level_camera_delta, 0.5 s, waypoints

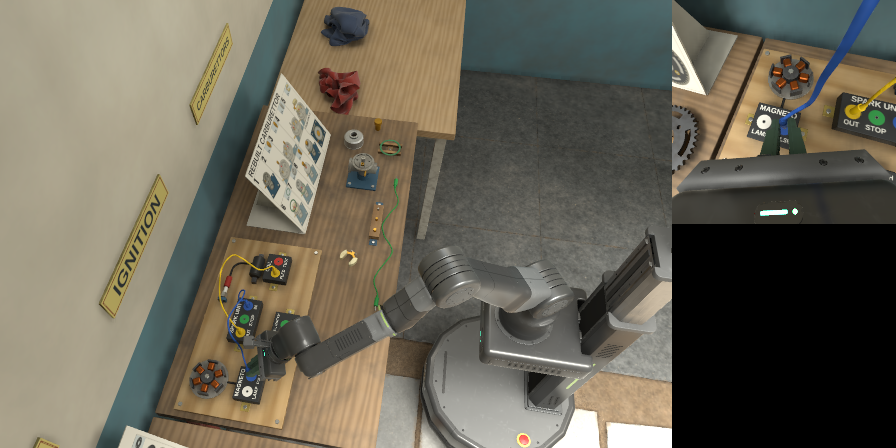R -249 1330 422, -61 79 -10, -17 -1 99, 10. Base. Camera 1420, -2 84 54, 100 3 0

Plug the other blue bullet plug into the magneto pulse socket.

R502520499500500500490 B500500500
